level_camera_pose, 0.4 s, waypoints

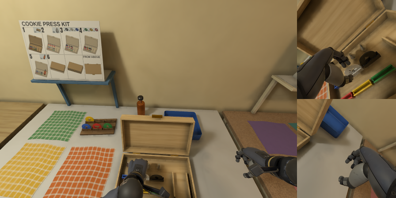R 379 537 236, 0 100 -1, 3 1 100, 27, tips 15 18 124, 15 76 125, 6 44 75, -10 40 66, -22 39 59. L -29 630 242, -4 99 9, -16 9 -98, 27, tips 15 -26 125, 24 -68 125, 6 -68 125, -10 -40 66, -22 -40 59. Base. Head 1 38. Camera 689, 0 62 79, 100 0 0
R595634309500600499503501600027t500500500i500500500m500500500r500500500l500500500 L493657311496599509484509402027t500500500i500500500m500500500r500500500l500500500 B500500500 E500500

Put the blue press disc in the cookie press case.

R595634309501600499503501600027i500498500 L492649311496599509484509402028t500500499i500499500m499500500l501501500
